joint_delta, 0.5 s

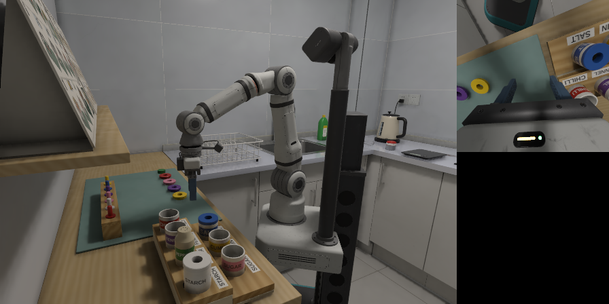R joints -44 6 111 1 64 20, 366 297 103, 0 1 -100, -39 92 1, 70. Torso joints 340. Base. Camera 84 1053 435, 20 -95 -24, -98 -21 0

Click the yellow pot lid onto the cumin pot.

R660523531497447342500 B500500500
